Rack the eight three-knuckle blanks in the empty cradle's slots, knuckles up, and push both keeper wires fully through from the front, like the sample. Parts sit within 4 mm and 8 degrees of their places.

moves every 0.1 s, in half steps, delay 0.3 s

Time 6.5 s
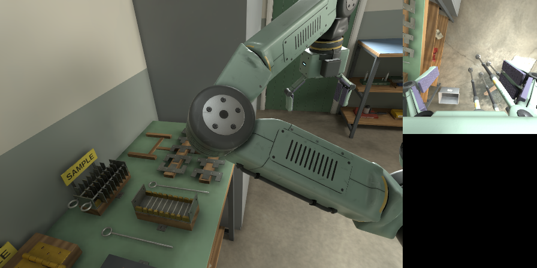C532 R566566379506600507600494501120e498540321

hold
B500498501
B500494503
B499488506
B499481510
B499475513
B499470516
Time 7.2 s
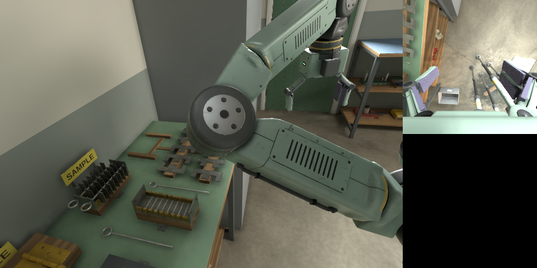C532 R566566380506600507600494502120e499540322

B499465518
B499462519
B499459521
B498458522
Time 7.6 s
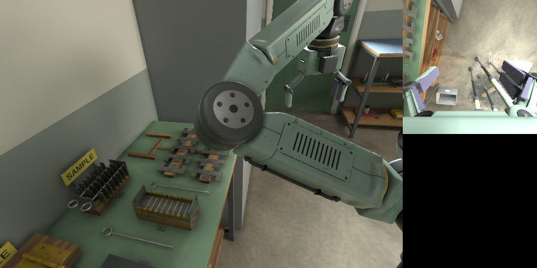C532 R567566386506600507600494506120e502540325

B498457523
B498457522
B499457522
B499459521
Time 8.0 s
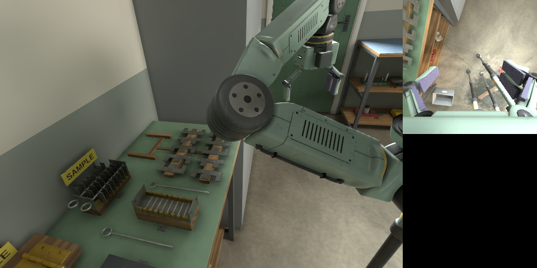C532 R569566397506600507599494512120e508540332

B499461520
B499465518
B499469516
B499475514
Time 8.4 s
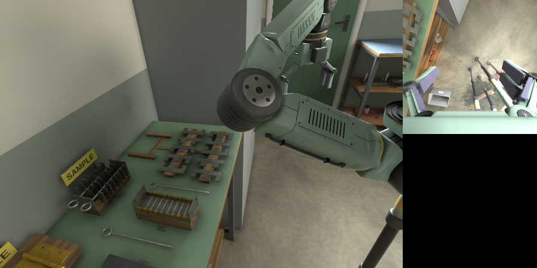C532 R571566408505600507598494518120e513540340

B499480511
B499486507
B500493503
hold
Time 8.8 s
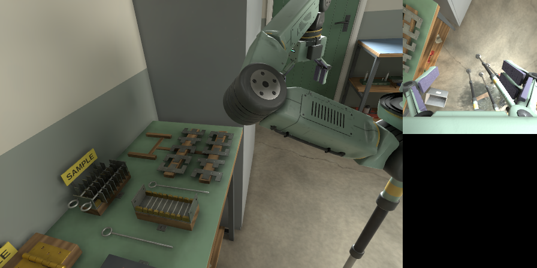C532 R571566416505600508597494522120e517540345

hold
hold
hold
hold
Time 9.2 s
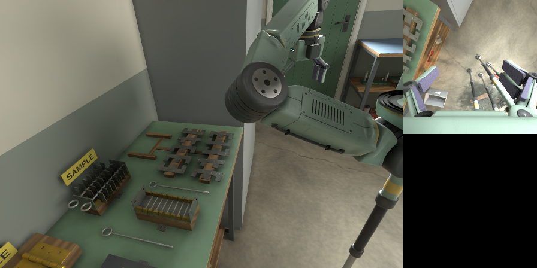C532 R571566418505600508597494523120e518540347

hold
R482504496497502499500
R461508492492506498500
R427516483486512496500e491522471
R401520477482516496500e498510455
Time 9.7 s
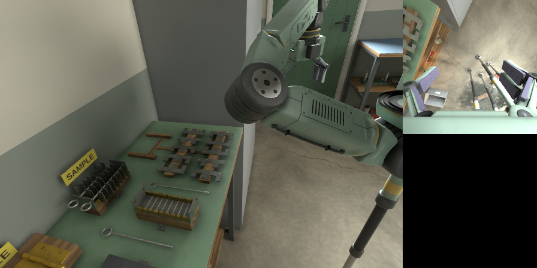C532 R571566418505600508597494523120e518540347

R382526471477518496500e507494446
R378526473476518497497e513478454
R373528472477518499500e509486470
R373530472477518499496e507488484
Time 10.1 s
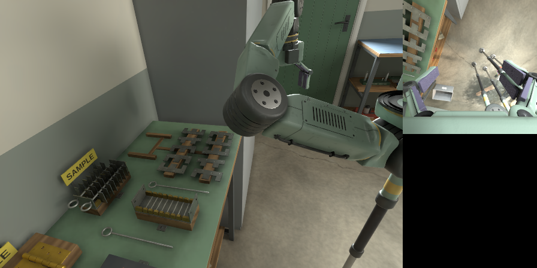C532 R555569414508600497599493515120e517544341

R377532472476520502500e513474495
R374530471476520502500e520458503
R374530471477520504500e520456512
R373532472477518504500e515466524
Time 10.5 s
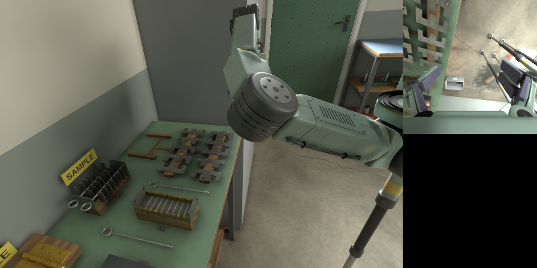C532 R530575408509597479600491504116e518542335

R378532473477518504500e509478536
R378532473478518505497e502490542
R376536474476520506500e495504546
R374536473477522508500e489516547
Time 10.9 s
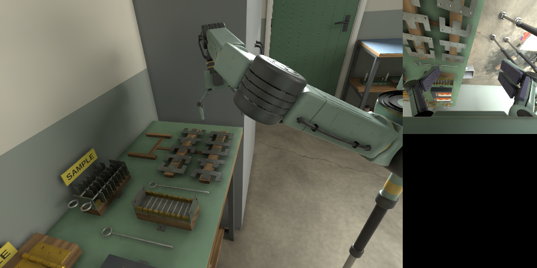C532 R504582402505592462599491492116e521534337

R375538475477522508500e484528550
R379540475477520508500e483536548
R401546481482516508500
R427552488488512507500
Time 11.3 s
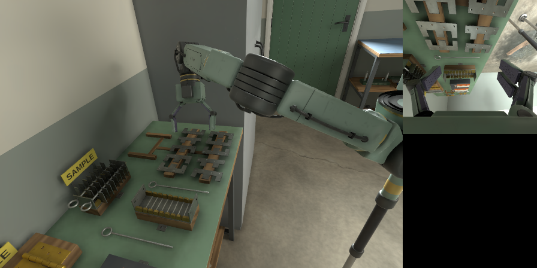C532 R479589396497585447598491480113e520535346

R459560495492508507500
R484564500
R497564504
R499560503
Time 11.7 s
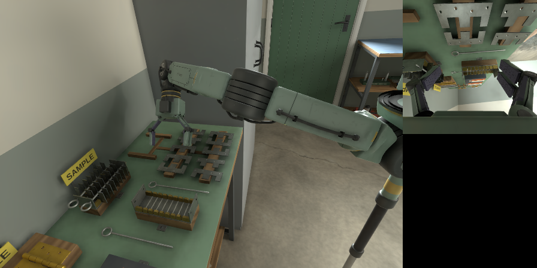C532 R461599392490578438596491472113e517543354

R502550504
R501532502
R500514500
hold
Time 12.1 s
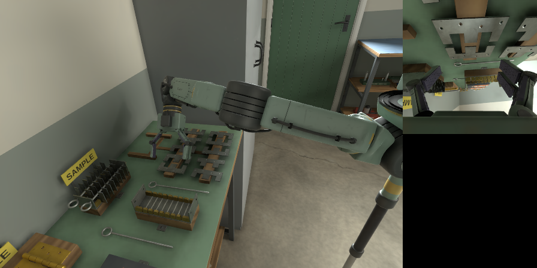C532 R460612392488577438595492471113e515549355

hold
hold
hold
hold
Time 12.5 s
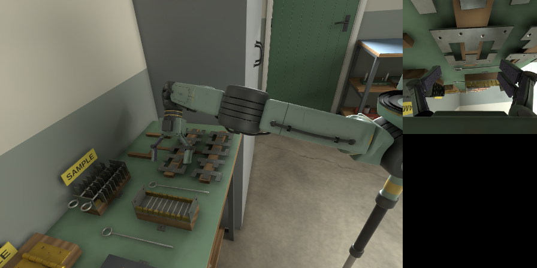C532 R460614392488577438595492471113e514551355

hold
R502504499
R504510498
R505518497501502497500
R504524498
R502520499
R502514499500500500474
R502508499
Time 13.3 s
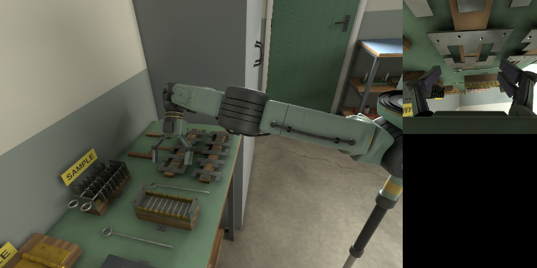C532 R460616392488578438595492471113e514552354

hold
hold
hold
hold
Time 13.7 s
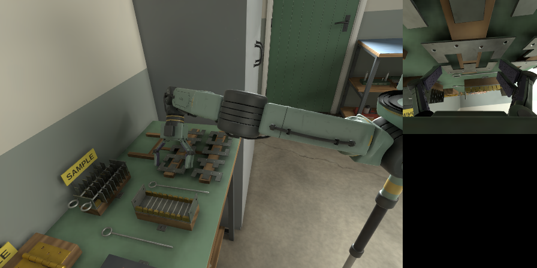C532 R461619392488578438595491470108e513553354

R500498500
R500490500
R499478498500498500500
R499462494506492499500
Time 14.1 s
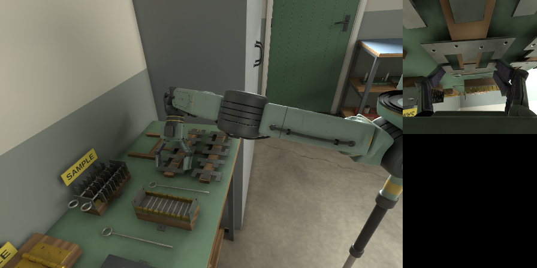C532 R461620392488578438595491470099e513553353

R497452486515484499500
R495452473529472495500
R494462464538462495500
R491468459546454497500
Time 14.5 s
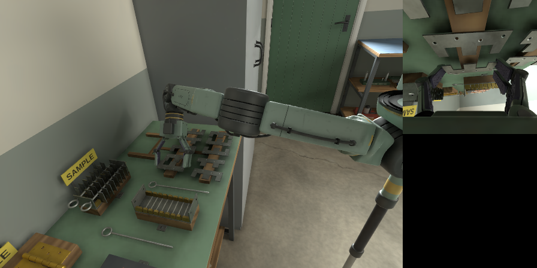C532 R461616391489579439596491472099e514552353

R492472456548452501500
R492474456550452504500
R490476457549452507500
R489476458548452512500
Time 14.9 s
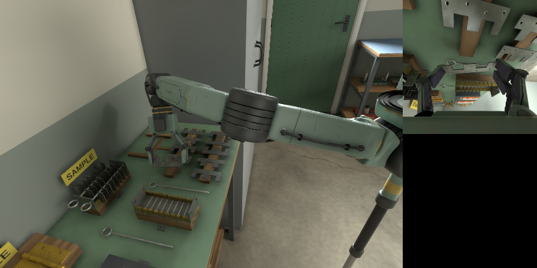C532 R460607385504591460600494494099e515548340

R489478456545452516500
R489482456545452519500
R488484457545452523500
R487486455542452527500
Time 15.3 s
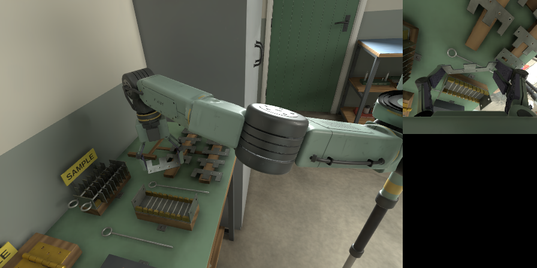C532 R457602376506600495596496527099e520548318

R487486455538452532500
R487488455534454534500
R486490453534452536500
R485492451531452540500
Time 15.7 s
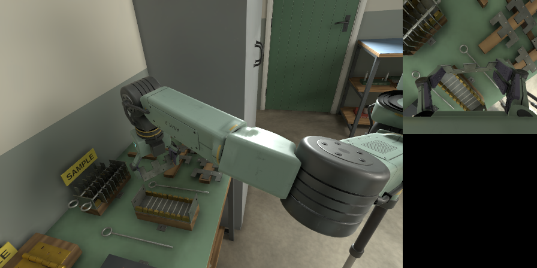C532 R455599367486596525582497557099e532550294

R486496453527454540500
R490504460520460537500
R493514470515468531500
R495530482508480518500
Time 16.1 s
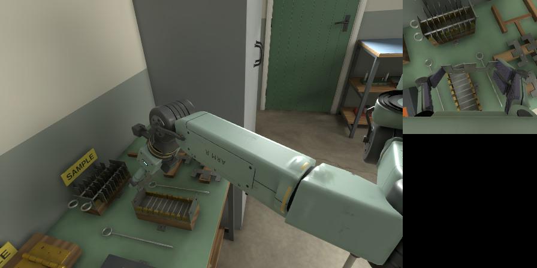C532 R452596358452581535558499581099e549552276

R497540490505490509500
R498536496
R499526498
R500512500
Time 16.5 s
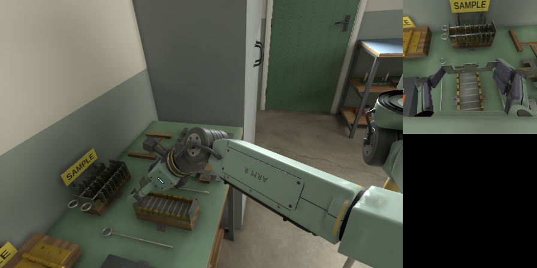C532 R450599351429564529538500592099e558554270

hold
hold
hold
hold
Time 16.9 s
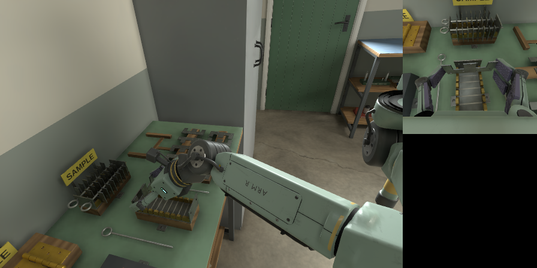C532 R450605351428563529537500593099e558558269

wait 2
R499504498
R498510496
R497520495501502502500
R500526496
R501522497
R500516500
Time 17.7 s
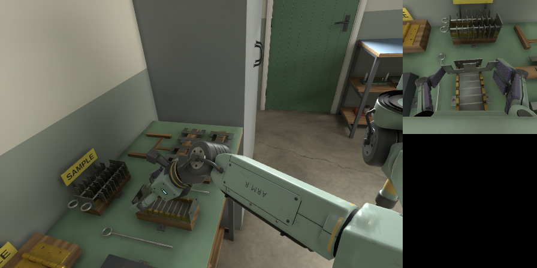C532 R450606350428563529537500593099e558558269

R500508500
R500504500499500498513
R500500500
hold
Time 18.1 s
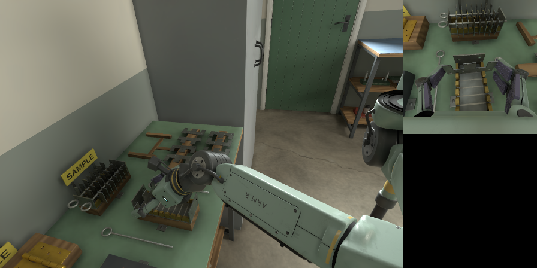C532 R450610350428562530538500593099e558562268

hold
R500498500
R502488499e504488500
R502474499e505474504
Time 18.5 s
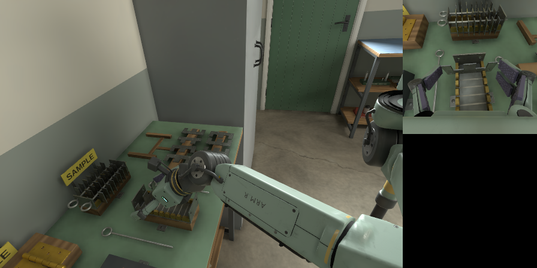C532 R450610350428563530538500592112e558562268

R505454502499498498500
R507444505499492494500
R511452519495480482500
R509472534493468470500e443448554
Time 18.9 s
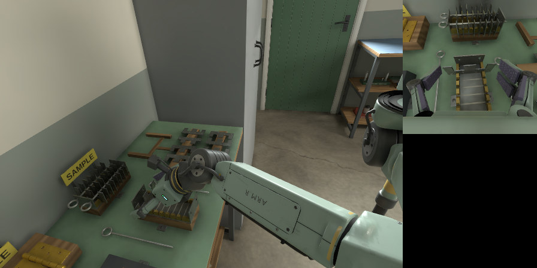C532 R450608350428563530538500593112e558559268

R510490547494460460500e413484566
R514502551495454453500e400498580
R516506555497450449500e403488594
R518508558502448449500
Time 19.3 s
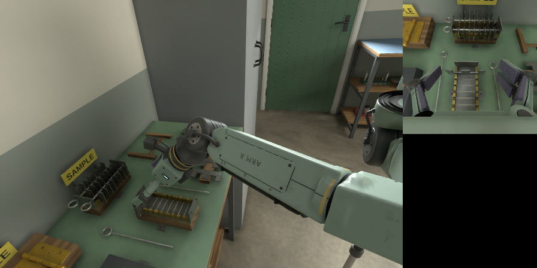C532 R452599353433572519526499597112e553549275

R518508561509446450500
R517510559512448450500
R516510558517450452500
R516510558522452456500
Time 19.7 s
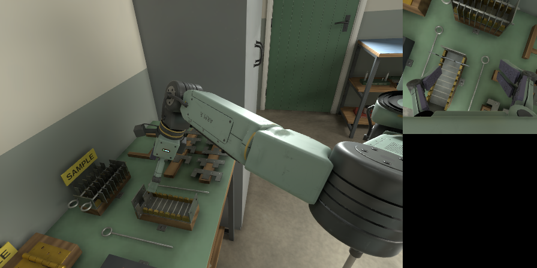C532 R455600364459591499491497600112e535547292

R516512558527450458500
R515512560531450460500
R515512560534448463500
R514512563538448465500
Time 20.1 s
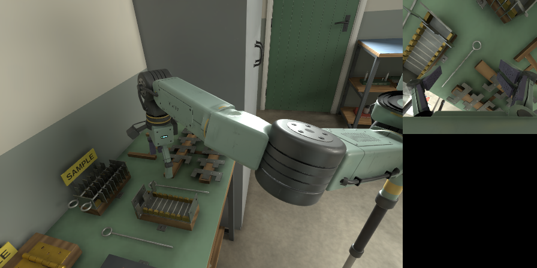C532 R459602376492600501455495589112e523549308

R512512560541450471500
R512514560541452475500
R511518553540456481500
R510522547538460486500
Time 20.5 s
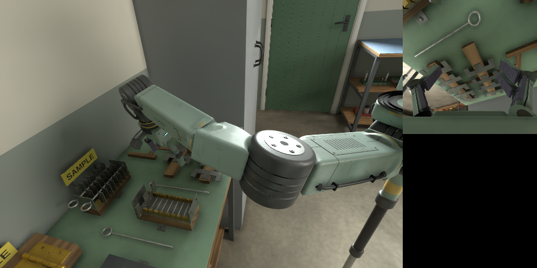C532 R462604389514596526424493565112e519558312

R507530533527472492500
R502534517516486496500
R501532506
R500524500
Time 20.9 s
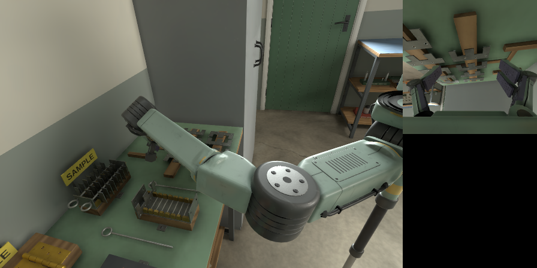C532 R464608400514582556407492535112e520569305

hold
R500504500
hold
hold
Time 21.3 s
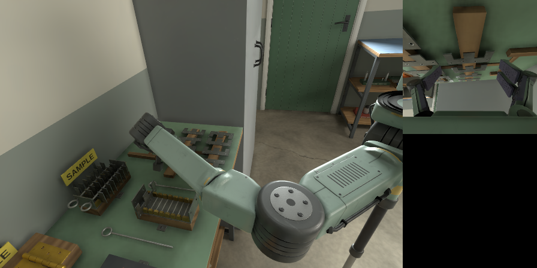C532 R464614402512577562405492529112e522575302

R500504500
R498510501500498500500
R499520503
R499526503
R500522500
